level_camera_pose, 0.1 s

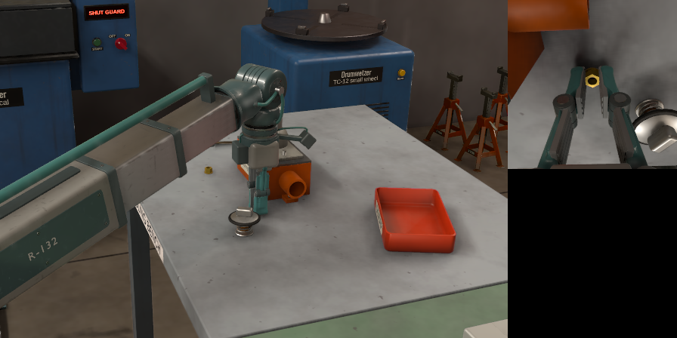R 18 617 1248, 0 100 0, 34 0 -94, 13. Base. Camera 635, 1 40 92, 100 -2 0
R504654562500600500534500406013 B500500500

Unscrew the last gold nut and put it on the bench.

R504655562500600500534500406053
